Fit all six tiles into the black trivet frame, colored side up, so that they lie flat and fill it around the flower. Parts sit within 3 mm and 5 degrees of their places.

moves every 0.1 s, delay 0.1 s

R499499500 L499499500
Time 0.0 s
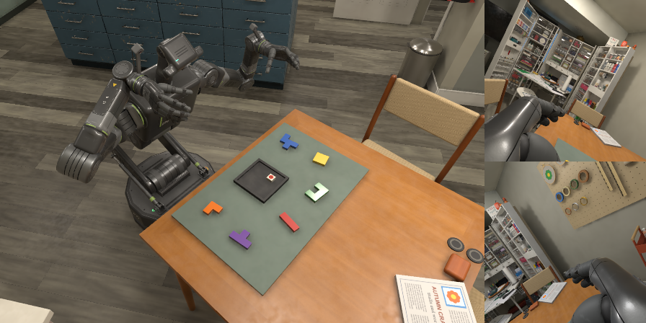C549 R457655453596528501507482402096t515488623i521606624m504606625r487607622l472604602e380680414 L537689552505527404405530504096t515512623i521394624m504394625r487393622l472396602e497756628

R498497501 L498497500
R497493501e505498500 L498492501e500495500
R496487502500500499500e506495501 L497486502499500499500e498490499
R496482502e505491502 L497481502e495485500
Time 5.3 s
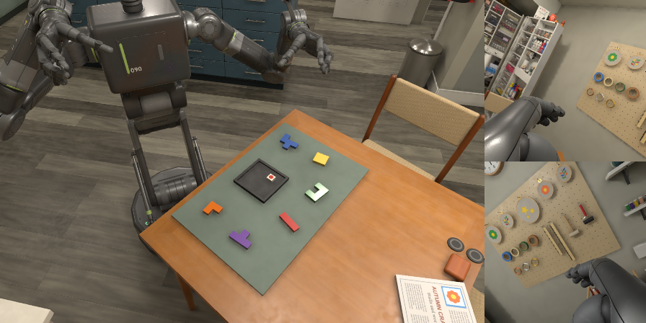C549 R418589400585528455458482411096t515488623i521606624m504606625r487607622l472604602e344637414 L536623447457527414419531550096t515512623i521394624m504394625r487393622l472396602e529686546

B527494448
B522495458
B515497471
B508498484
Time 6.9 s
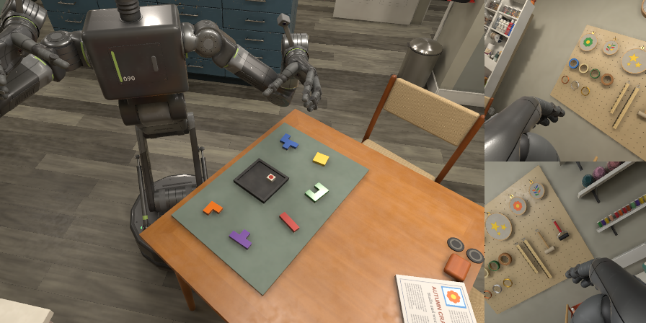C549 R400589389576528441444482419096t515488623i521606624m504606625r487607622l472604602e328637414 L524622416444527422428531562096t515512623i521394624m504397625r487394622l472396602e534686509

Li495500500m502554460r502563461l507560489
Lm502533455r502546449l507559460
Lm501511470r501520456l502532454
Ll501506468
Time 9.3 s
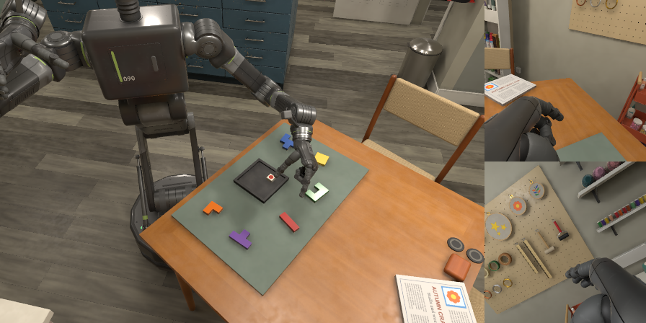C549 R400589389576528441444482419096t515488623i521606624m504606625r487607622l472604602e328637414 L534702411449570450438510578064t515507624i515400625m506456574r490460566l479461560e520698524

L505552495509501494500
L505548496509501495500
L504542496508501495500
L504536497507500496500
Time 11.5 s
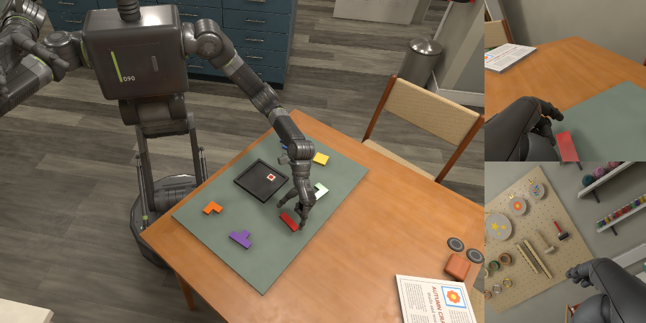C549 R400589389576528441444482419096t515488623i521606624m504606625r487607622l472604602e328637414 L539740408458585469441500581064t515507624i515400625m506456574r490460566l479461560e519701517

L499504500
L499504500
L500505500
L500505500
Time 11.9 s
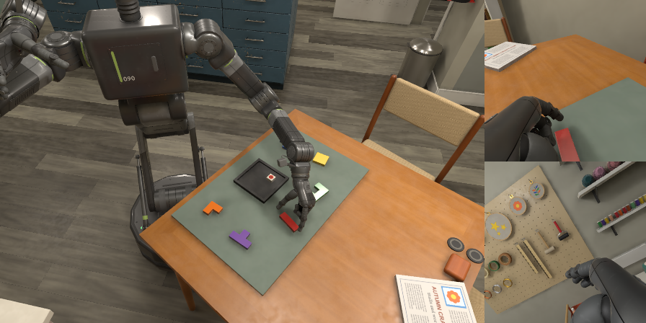C549 R400589389576528441444482419096t515488623i521606624m504606625r487607622l472604602e328637414 L538742408458585469441500581064t515507624i515400625m506456574r490460566l479461560e518701517

L500505500
L499504500
L499504500
L499504500
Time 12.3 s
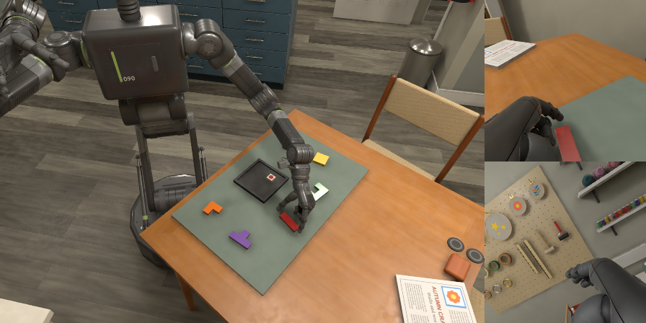C549 R400589389576528441444482419096t515488623i521606624m504606625r487607622l472604602e328637414 L539744408458585468441500581064t515507624i515400625m506456574r490460566l479461560e517702516

L499504500
L499503501
L499503501
L499503500
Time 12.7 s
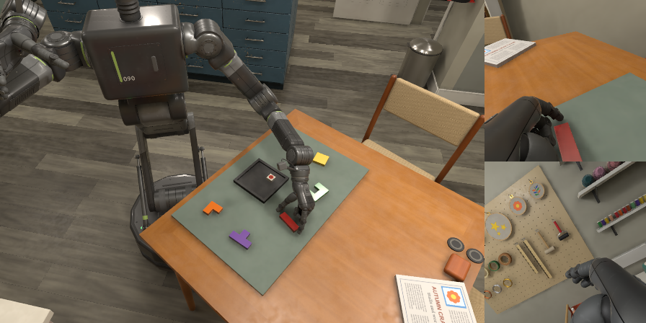C549 R400589389576528441444482419096t515488623i521606624m504606625r487607622l472604602e328637414 L539746408458585469441500581064t515507624i515400625m506456574r490460566l479461560e517702516

L499502500
L500501500
L500502500
L500502500
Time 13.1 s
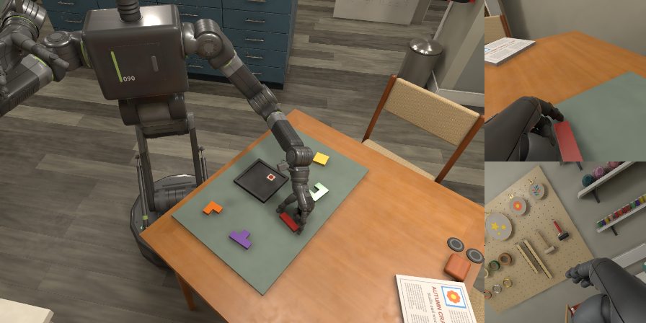C549 R400589389576528441444482419096t515488623i521606624m504606625r487607622l472604602e328637414 L539747408458585469441500581064t515507624i515400625m506456574r490460566l479461560e517702516

L499502500
L499499500
Lt499499500
hold
hold
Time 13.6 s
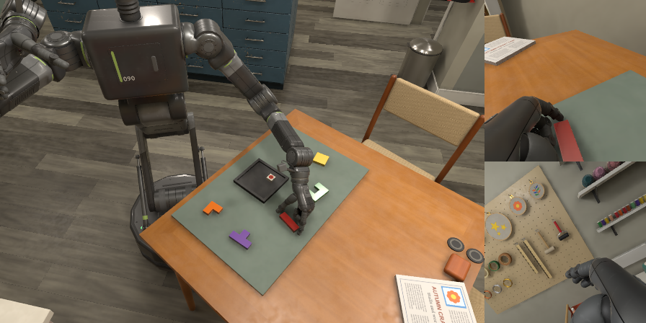C549 R400589389576528441444482419096t515488623i521606624m504606625r487607622l472604602e328637414 L539748408457585469441500581065t515508624i515400625m506456574r490460566l479461560e517702516

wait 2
L500497500
L500495500501499500500t500496501i500505501
L500495500t500494501i500508501
Lt500494500
L500498500i500505500
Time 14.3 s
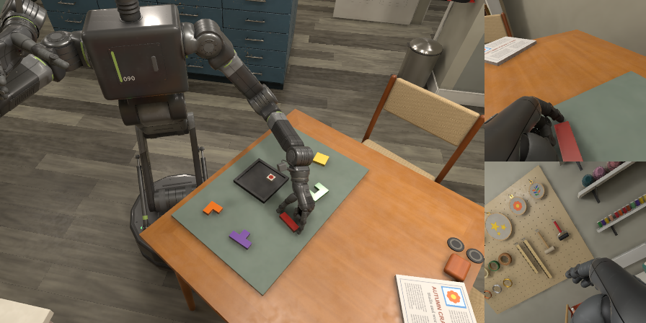C549 R400589389576528441444482419096t515488623i521606624m504606625r487607622l472604602e328637414 L539747408458585469440499580060t515505625i515404626m506456574r490460566l479461560e517702516

Lt500498500i500504500
Lt500496500i500504500
L499499500t500495500i500504500
Lt500496500i500499500
Li500504500
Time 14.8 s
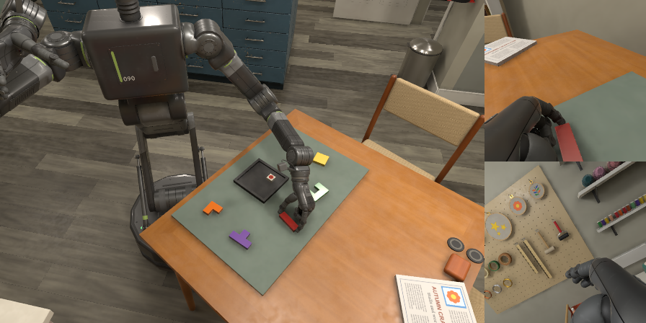C549 R400589389576528441444482419096t515488623i521606624m504606625r487607622l472604602e328637414 L539746408458585469440499580051t515499624i515409625m506456574r490460566l479461560e517702516

Lt500493501i500510501m500500497r500500497l500500498
L499497500t501489501i501515500l501500497
L499490502t501488501m500500497r500500497
L499483504500499499500t501486501m501500497r500500497l501500497
L497480509500493499500m501500497r500500497
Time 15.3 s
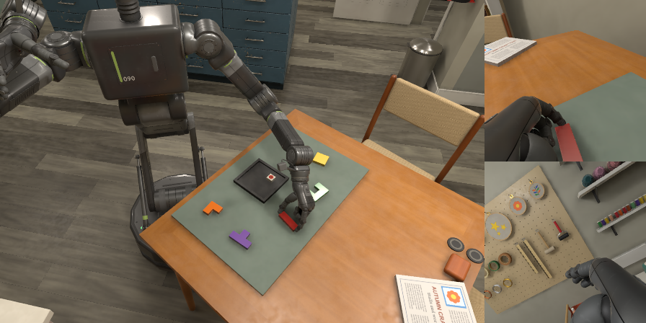C549 R400589389576528441444482419096t515488623i521606624m504606625r487607622l472604602e328637414 L539745408458585469440499580050t515499625i515412626m506456571r490460563l479461557e517702516

L495482514500485500500i500512500m500500497r500500497l500500497
L494486518500480500500m500500497r500500497
L494490519500479500500
L494493519500479500500t500487500m500500497r500499497l500499498
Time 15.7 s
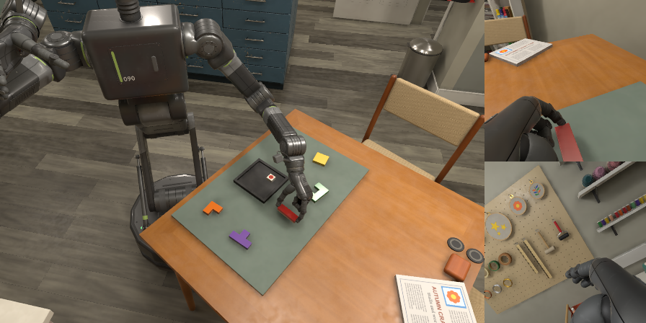C549 R400589389576528441444482419096t515488623i521606624m504606625r487607622l472604602e328637414 L538739413464585462428500569050t515498625i515412626m506456568r490460560l479461554e512704522

L494494519500479500500
L495495519500479500500m500500497l500499498
L494496519500479500500
L494498518500479500500m500499498r499499499l500499499
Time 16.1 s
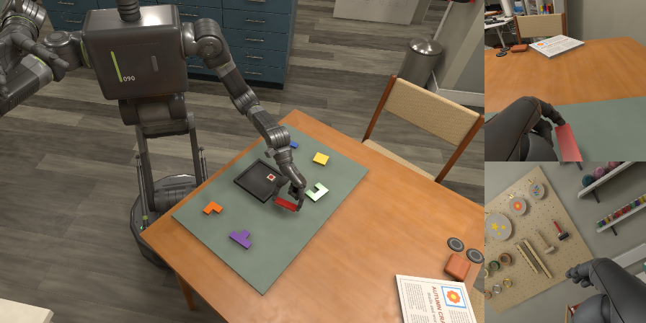C549 R400589389576527441444482419096t515488623i521606624m504606625r487607622l472604602e328637414 L536736420476585453411500545050t515498625i515411626m506456565r491459557l479460552e498711527

L494498518500479500500e464510500
L494499518501479500500e477505504
L493499517501479500500r500498499l500499499e487501507
L494499517500479500500e493499508
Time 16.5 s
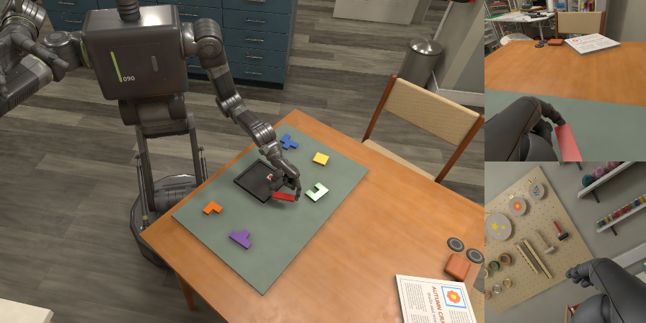C549 R400589389576527441444482419096t515488623i521606624m504606625r487607622l472604602e328637414 L534735428491585448402500518050t515498625i515411626m506455563r490458556l478459551e484715527

L494499517500479500500e496499507
L494500517501479500500e499499505
L494500517500479500500e501499502
L494500516500479500500e504499501
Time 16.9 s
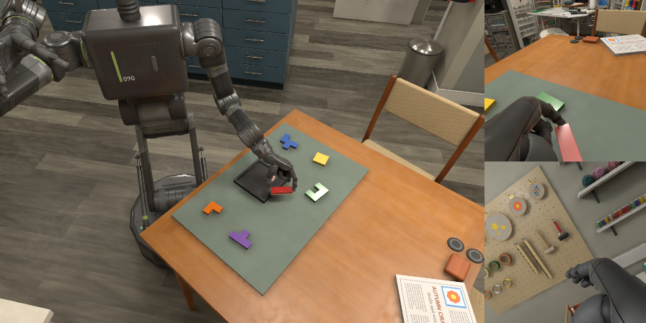C549 R400589389576527441444482419096t515488623i521606624m504606625r487607622l472604602e328637414 L533735434506585448401500489050t515498625i515411626m506455563r490457556l478458550e482714530

L494501516500479500500e507499499
L495500516500479500500e504500495
L495501516501479500500e502502493
L495502515501479501500e499503491
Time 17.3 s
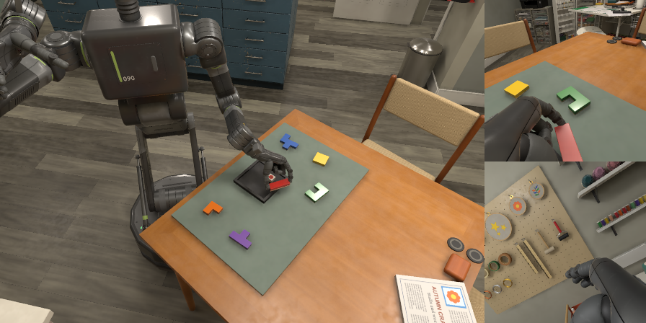C549 R400589389576527441444482419096t515488623i521606624m504606625r487607622l472604602e328637414 L531735441521585451408501461050t515498625i515411626m506455563r490457556l478458550e483714530

L495502515500479500500e493504489
L495504514500480500500
L495505513500480500500
L497506510501485500500
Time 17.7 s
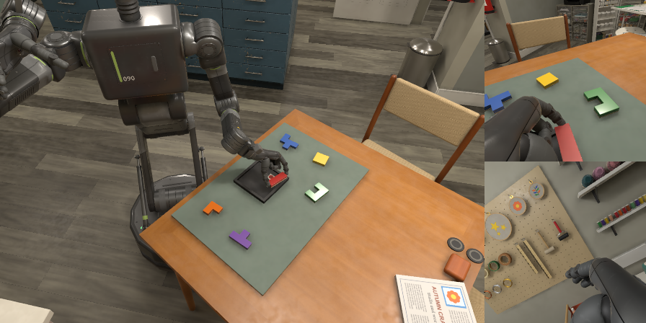C549 R400589389576527441444482419096t515488623i521606624m504606625r487607622l472604602e328637414 L530737448534585459423500436050t515498625i515411626m506455563r490457556l478458550e481716526

L498506506501490500500
L499504503
L500502501500498501500
hold
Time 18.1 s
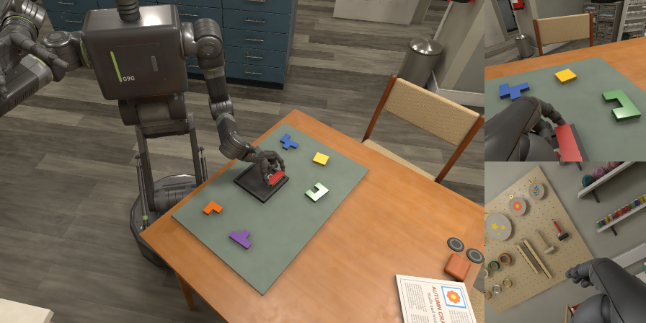C549 R400589389576527441444482419096t515488623i521606624m504606625r487607622l472604602e328637414 L529739451540585466434501425050t515498625i515411626m506455563r490457556l478458550e476717523

L500499500500500500500
hold
hold
L501500500
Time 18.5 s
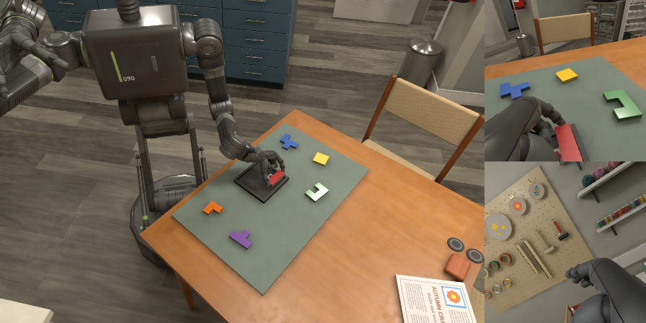C549 R400589389576527441444482419096t515488623i521606624m504606625r487607622l472604602e328637414 L529739451540585466434501425050t515498625i515411626m506455563r490457556l478458550e476717523

L503502499
L503504499501500500500
L502504499
L501504500
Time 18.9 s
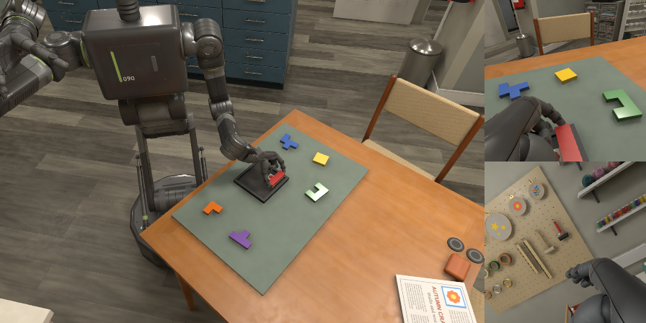C549 R400589389576527441444482419096t515488623i521606624m504606625r487607622l472604602e328637414 L530740451540585466434501425050t515498625i515411626m506455563r490457556l478458550e476717523

L500505500500500501500
L500506500
L500505500
L500503500t500491500i501509500
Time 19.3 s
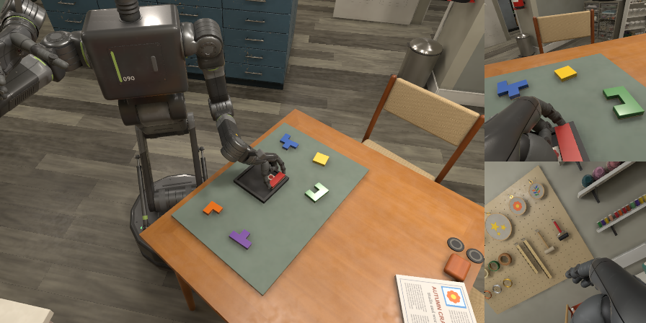C549 R400589389576527441444482419096t515488623i521606624m504606625r487607622l472604602e328637414 L530742451539586466434501425050t515498625i515411626m506455563r490457556l478458550e476717523

L500501500t500497500i500503500
Lt500501500i500499500
Lt500501500i500499500
Lt500502500i500498500
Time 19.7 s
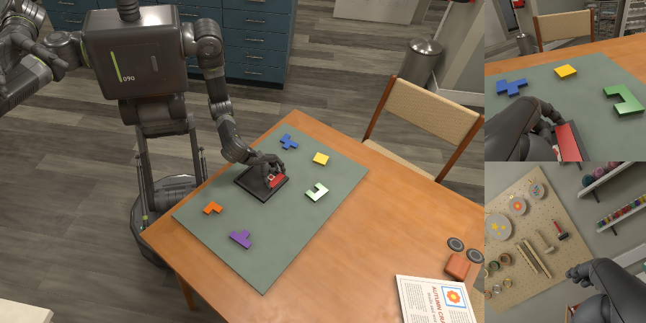C549 R400589389576527441444482419096t515488623i521606624m504606625r487607622l472604602e328637414 L530743451539586466434501425052t515499624i515411625m506455563r490457556l478458550e476717523

Lt500502500i500498500
Lt500501500i500496500m500501503r500501502l500501501
Lm500501507r500504504l501502505
Lm500502507r500501505l500501504
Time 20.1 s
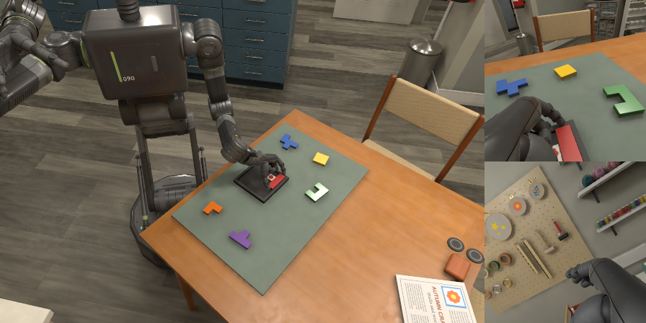C549 R400589389576527441444482419096t515488623i521606624m504606625r487607622l472604602e328637414 L530743451539586466434501425055t514502624i515408625m506455563r490457556l478458551e476717523

Li500499500m500501507r500501503l501502504
Lm500500505r500500506l500501504
Ll501501504
Lm500499502l500500504
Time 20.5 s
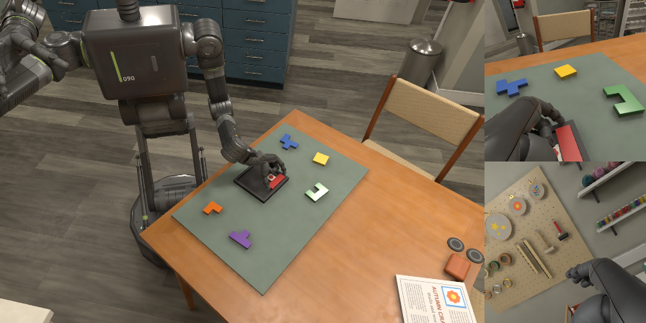C549 R400589389576527441444482419096t515488623i521606624m504606625r487607622l472604602e328637414 L530743451539586466434501425055t514502624i515406625m506457572r490459561l478461556e476717523

Lm500500501r500500502
hold
L501500500
L501501500
hold
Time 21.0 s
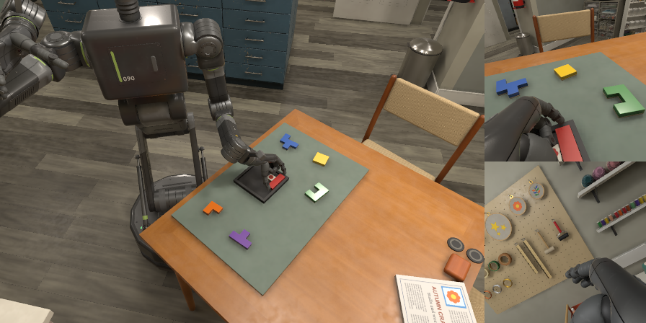C549 R400589389576527441444482419096t515488623i521606624m504606625r487607622l472604602e328637414 L530743451539586466434501425055t514502624i515405625m506457574r490460566l478461560e476717523

hold
hold
L502489501e506499499
L505479503e509499499
L516474510500498500500e513498501
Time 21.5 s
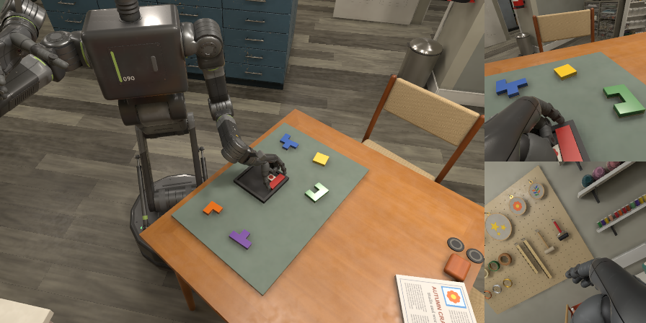C549 R400589389576527441444482419096t515488623i521606624m504606625r487607622l472604602e328637414 L530742451539586466434501425055t514502624i515405625m506457574r490460566l478461560e476717523

L528477519500496500500t500497500i500502500e515497505
L541483526500495500500t500494500i500508500e519495510
L547490531500494500500i500505500e519494513
L550495533500494500500t500495500i500504500e519493515
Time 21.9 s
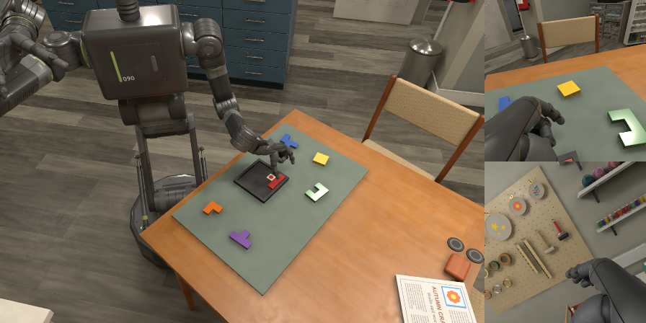C549 R400589389576527441444482419096t515488623i521606624m504606625r487607622l472604602e328637414 L540734457540586468437500422052t515499624i515408625m506457574r490460566l478461560e482716525

L549499533500493500500t500495500i500504500e517493514
L546502531500494500500t500497500i500503500e515493512
L542503528500494500500t501493500i501508500m500500498r500500498l501500498e514494510
L536505524500495499500t500499500i500501500m500500501r500500501l501500500
